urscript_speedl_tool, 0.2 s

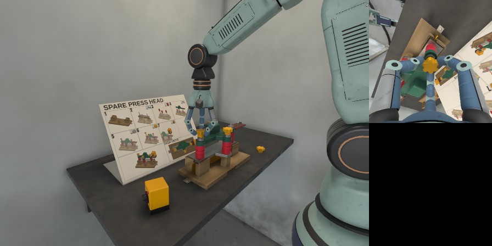R 60 214 614, 1 100 0, -77 0 64, 30, tips 0 -23 145, 20 12 146, -19 11 146. Base. Camera 391, 0 29 96, 100 -1 0

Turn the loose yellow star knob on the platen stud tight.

speedl(in_tool([0.004, -0.001, 0.001, 0.00, 0.01, 1.90]), a=5)
rq_move(228)
set_thumb([0.000, 0.000, 0.000])
set_index([0.000, 0.000, 0.000])
set_middle([0.000, 0.000, 0.000])
set_base([0.000, 0.000, 0.00])
